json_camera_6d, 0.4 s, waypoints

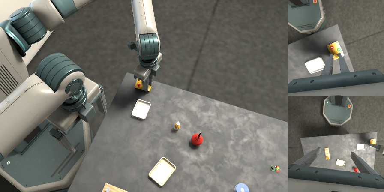R -159 91 705, 0 50 87, 55 -72 42, 128. L 15 -45 1081, 0 50 87, 55 -72 42, 21. Camera 946, 0 -50 -87
{"right": {"position": [-0.159, 0.091, 0.705], "rotation": [-0.835, -0.478, 0.270, 0.549, -0.723, 0.418], "gripper": 0.128}, "left": {"position": [0.015, -0.045, 1.081], "rotation": [-0.835, -0.477, 0.273, 0.550, -0.724, 0.416], "gripper": 0.021}}

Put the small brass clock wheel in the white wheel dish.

{"right": {"position": [-0.159, 0.091, 0.705], "rotation": [-0.835, -0.478, 0.271, 0.549, -0.724, 0.417], "gripper": 0.128}, "left": {"position": [0.014, -0.052, 1.059], "rotation": [-0.845, -0.463, 0.268, 0.535, -0.733, 0.420], "gripper": 0.017}}
